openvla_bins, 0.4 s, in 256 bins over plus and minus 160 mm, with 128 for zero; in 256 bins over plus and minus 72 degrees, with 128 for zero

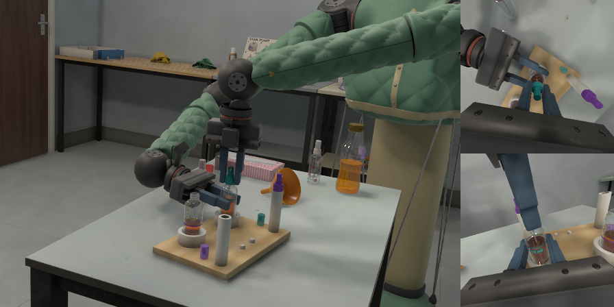R -1 103 1130, 85 32 -41, -48 18 -86, 35. L 0 51 1118, -8 96 25, 97 14 -20, 20. Base. Camera 449, 9 -96 -25

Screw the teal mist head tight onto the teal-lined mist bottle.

128 128 128 128 128 128 73 128 128 129 121 208 149 34 128 128 128
